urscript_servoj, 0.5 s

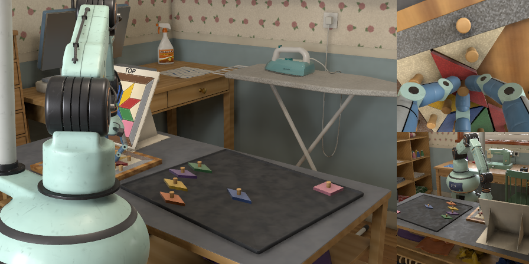R joints -46 57 78 -7 40 -82, 407 443 818, 3 2 -100, -68 73 -1, 8, tips 0 -12 146, 11 6 146, -10 6 146. Torso joints 303. Base. Camera -623 -858 1413, 71 63 -30, 66 -75 -2
servoj([-0.8043, 0.9868, 1.3548, -0.1252, 0.6993, -1.4302])
rq_move(241)
set_thumb([0.000, -0.012, 0.146])
set_index([0.011, 0.006, 0.146])
set_middle([-0.010, 0.006, 0.146])
set_torso([0.303])
set_base([0.000, 0.000, 0.0000])

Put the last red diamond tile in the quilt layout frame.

servoj([-0.8016, 1.0017, 1.3460, -0.1285, 0.6950, -1.4294])
rq_move(255)
set_thumb([0.000, -0.007, 0.143])
set_index([0.005, 0.002, 0.143])
set_middle([-0.004, 0.002, 0.143])
